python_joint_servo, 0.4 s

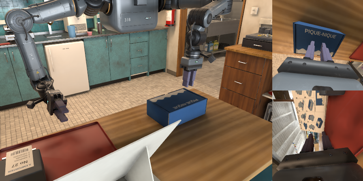R joints 28 84 -116 97 77 1 -22, 346 -521 125, 98 11 -18, -16 -18 -97, 30. L joints 87 17 -98 92 -75 -1 -12, 473 18 175, 1 -11 -99, 6 -99 11, 24. Torso joints 561. Base. Camera 1086 -636 537, -78 47 -41, 53 85 -2
right.servo_j([0.488, 1.465, -2.028, 1.686, 1.344, 0.021, -0.380])
right.gripper.move(0.030)
left.servo_j([1.524, 0.292, -1.711, 1.602, -1.307, -0.024, -0.202])
left.gripper.move(0.024)
torso.move(0.561)
base.move(0.000, 0.000, 0.000)

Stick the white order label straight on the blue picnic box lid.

right.servo_j([0.182, 1.352, -1.748, 1.363, 1.464, -0.105, -0.076])
left.servo_j([1.618, 0.109, -1.837, 1.468, -1.315, 0.075, -0.193])
torso.move(0.558)
